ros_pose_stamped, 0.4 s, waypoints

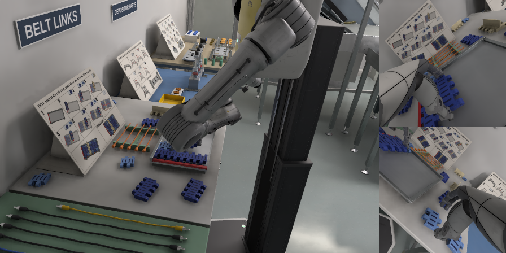R 121 -312 56, 5 0 -100, 99 -11 5, 60, tips 12 12 134, 26 89 135, 7 89 135, -11 43 71. L 293 -40 68, 3 -1 -100, -96 28 -3, 96, tips 10 4 134, 26 -109 136, 7 -107 135, -11 -47 60. Base. Camera 429 1035 729, -12 -87 -48, -99 10 6
right_pose: {position: {x: 0.1206, y: -0.3120, z: 0.0562}, orientation: {x: 0.744, y: 0.667, z: 0.018, w: 0.015}}
right_gripper: {position: 0.0604}
right_thumb: {thumb_x: 0.0124, thumb_y: 0.0125, thumb_z: 0.1338}
right_index: {index_x: 0.0259, index_y: 0.0891, index_z: 0.1351}
right_middle: {middle_x: 0.0073, middle_y: 0.0891, middle_z: 0.1354}
right_ring: {ring_x: -0.0109, ring_y: 0.0432, ring_z: 0.0713}
left_pose: {position: {x: 0.2929, y: -0.0405, z: 0.0682}, orientation: {x: -0.600, y: 0.800, z: -0.010, w: 0.009}}
left_gripper: {position: 0.0958}
left_thumb: {thumb_x: 0.0097, thumb_y: 0.0041, thumb_z: 0.1336}
left_index: {index_x: 0.0259, index_y: -0.1087, index_z: 0.1361}
left_middle: {middle_x: 0.0070, middle_y: -0.1071, middle_z: 0.1354}
left_ring: {ring_x: -0.0113, ring_y: -0.0469, ring_z: 0.0602}
base: {forward: 0.0000, left: 0.0000, turn_left: 0.000}

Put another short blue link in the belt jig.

right_pose: {position: {x: 0.1228, y: -0.3044, z: 0.0323}, orientation: {x: 0.741, y: 0.671, z: 0.018, w: 0.014}}
right_gripper: {position: 0.0605}
right_thumb: {thumb_x: 0.0125, thumb_y: 0.0126, thumb_z: 0.1338}
right_index: {index_x: 0.0259, index_y: 0.0893, index_z: 0.1351}
right_middle: {middle_x: 0.0073, middle_y: 0.0892, middle_z: 0.1354}
right_ring: {ring_x: -0.0109, ring_y: 0.0432, ring_z: 0.0714}
left_pose: {position: {x: 0.2955, y: -0.0350, z: 0.0619}, orientation: {x: -0.603, y: 0.797, z: -0.016, w: 0.015}}
left_gripper: {position: 0.0806}
left_thumb: {thumb_x: 0.0047, thumb_y: -0.0070, thumb_z: 0.1346}
left_index: {index_x: 0.0258, index_y: -0.1067, index_z: 0.1361}
left_middle: {middle_x: 0.0072, middle_y: -0.0986, middle_z: 0.1360}
left_ring: {ring_x: -0.0113, ring_y: -0.0470, ring_z: 0.0603}
base: {forward: -0.0001, left: 0.0001, turn_left: 0.000}
